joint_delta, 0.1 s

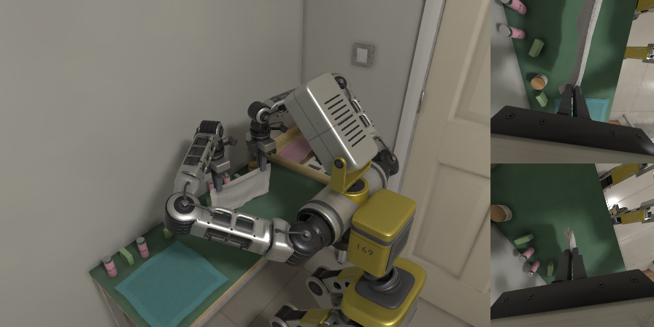R joints 132 15 -107 94 -50 84 -7, 378 -12 192, 0 1 -100, -98 21 1, 5. L joints 115 41 -89 100 112 -103 -40, 416 163 192, 1 0 -100, -98 21 -1, 5. Torso joints 232. Base. Camera -301 729 886, 59 -58 -56, -73 -69 -6

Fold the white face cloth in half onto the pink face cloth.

R500501500501500501501495 L500499500500499500499495 B500500436
